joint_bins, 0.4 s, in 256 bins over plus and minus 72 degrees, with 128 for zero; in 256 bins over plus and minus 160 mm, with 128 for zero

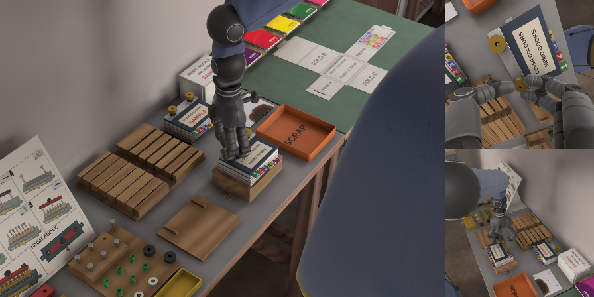R joints 92 26 -117 107 -65 -5 2, 680 -80 909, -1 0 -100, -97 22 1, 11, tips 0 -19 158, 15 18 160, -15 12 160. Torso joints 846. Base. Camera -295 657 2028, 59 -44 -67, -59 -81 0

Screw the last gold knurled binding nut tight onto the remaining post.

122 130 135 127 122 125 201 0 128 129 127 128 127 127 128 127 127 131 128 128 128
